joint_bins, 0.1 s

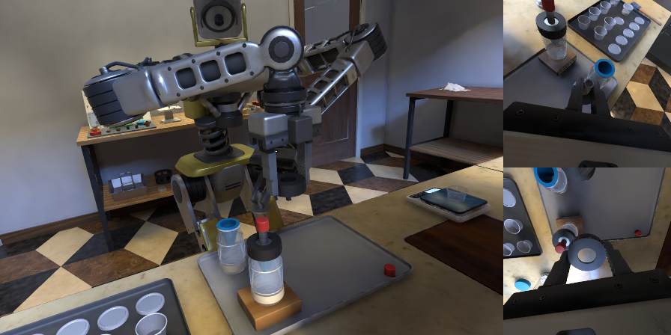R joints 87 32 -77 82 -94 101 -130, 513 -164 231, 0 1 -100, 3 100 1, 57. L joints 102 9 -125 111 19 -24 -92, 383 -136 147, 27 -72 -63, -94 -35 0, 13. Torso joints 392. Base. Camera 890 -473 429, -80 51 -33, 56 83 -8

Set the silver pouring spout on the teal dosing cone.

128 128 127 128 128 128 94 118 130 124 130 128 129 128 128 22 128 128 128 128
